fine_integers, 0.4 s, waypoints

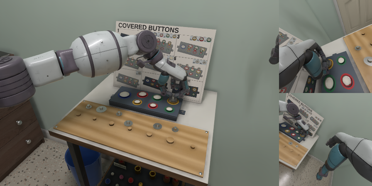R 663 -413 326, 0 0 -100, 100 0 0, 119, tips 21 -14 152, 30 130 154, 6 130 155. L 935 -174 38, 1 -7 -100, -21 98 -7, 0, tips 24 -43 133, 28 -69 136, 9 -56 79. Camera 283 -259 486, 78 28 -55, 33 -94 -1
66279,-41288,32553,22216,22203,5,11900,2126,-1355,15192,2996,12956,15361,573,13025,15452,93493,-17416,3817,-3249,31216,-1116,0,2426,-4346,13348,2819,-6860,13610,891,-5566,7905

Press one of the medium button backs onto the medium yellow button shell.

66287,-41300,32532,22219,22207,3,11900,2124,-1353,15192,2996,12954,15362,572,13023,15453,93663,-17575,3316,-3261,31199,-1088,15,2539,-5364,12880,2954,-5866,13054,894,-5490,7963
